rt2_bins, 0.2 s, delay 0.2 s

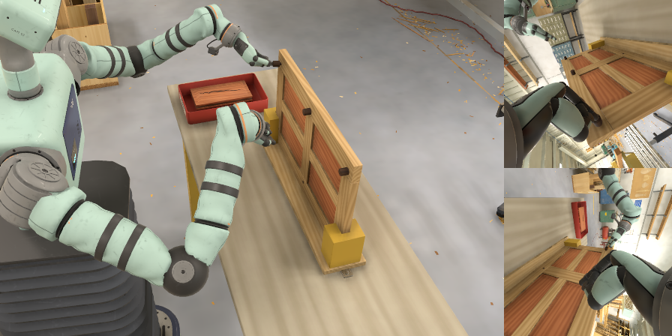R 511 -51 302, 66 9 -75, -14 99 0, 0, tips 18 37 68, 15 40 104, 5 37 62. L 563 290 292, 86 11 -50, -13 99 0, 0, tips 18 -37 68, 16 -33 102, 5 -36 63. Base. Camera 335 -990 1075, 10 74 -67, 99 -14 0

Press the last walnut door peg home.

0 130 129 127 128 129 128 255 128 128 128 128 128 128 128 128 128 117 127 127 128 128 128 255 128 128 128 127 125 129 128 128 128 128 128 128
